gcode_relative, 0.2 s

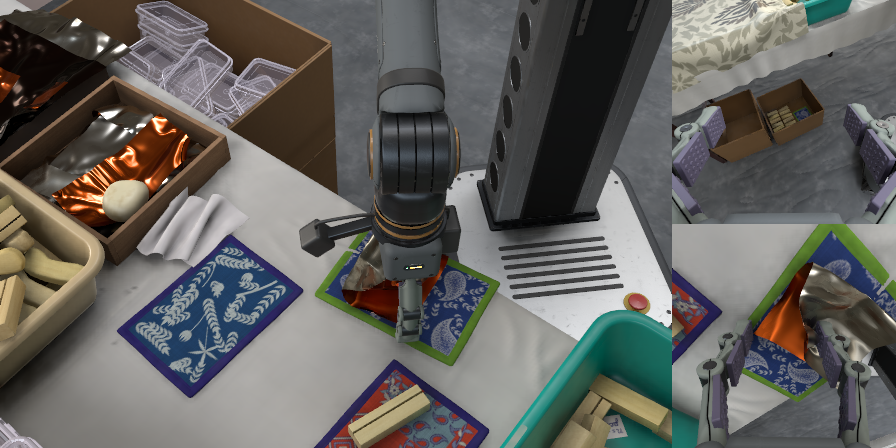R 392 -376 760, 1 0 -100, -100 1 -1, 60. L 478 322 909, 40 -80 -44, -91 -39 -12, 106. Camera 801 -468 1443, -61 4 -79, 10 99 -3

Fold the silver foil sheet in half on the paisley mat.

T1 G91 G1 X-2.4 Y0.1 Z8.3 A0.0 B0.0 C0.0 S59.5
